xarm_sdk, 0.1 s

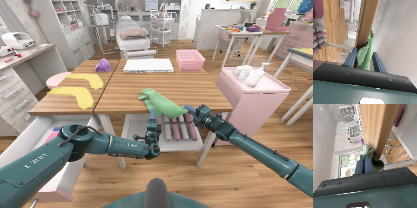R 598 -159 846, 81 58 -10, -5 -11 -99, 3. L 604 18 796, 99 -2 12, -11 2 99, 46. Base. Head 0 40. Camera 114 0 1280, 77 0 -64, 0 -100 0
right.set_servo_cartesian([598.4, -159.1, 846.2, -95.9, -3.3, -54.2])
right.set_gripper_position(23)
left.set_servo_cartesian([604.0, 18.4, 795.8, 83.4, 0.9, 88.7])
left.set_gripper_position(353)
base.move(0.0, 0.0, 0.0)
head.move(0.1, 40.1)

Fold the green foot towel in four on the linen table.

right.set_servo_cartesian([598.4, -159.1, 846.2, -96.0, -3.3, -54.2])
right.set_gripper_position(0)
left.set_servo_cartesian([602.0, 18.3, 795.8, 83.4, 1.0, 88.7])
left.set_gripper_position(78)
